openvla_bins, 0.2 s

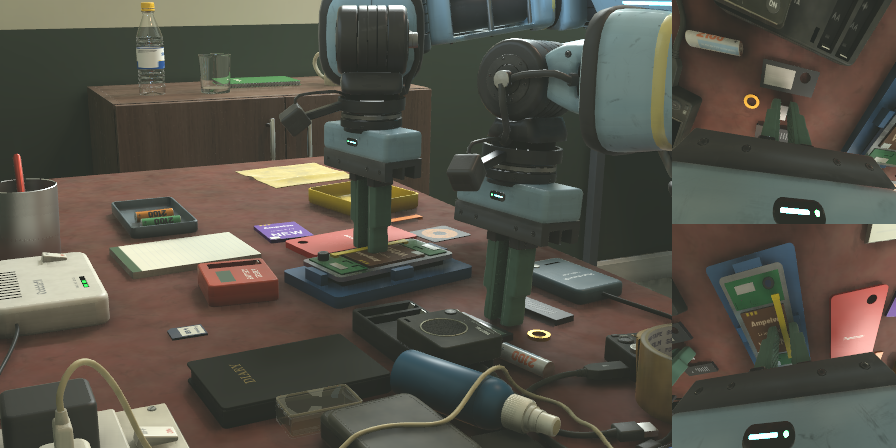R 37 15 951, 0 97 26, -56 -21 80, 16. L 155 78 815, -7 98 21, -55 -21 81, 11. Camera 300, 0 -97 -26

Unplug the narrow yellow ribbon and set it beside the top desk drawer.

128 128 128 128 128 128 3 128 128 128 128 128 128 61
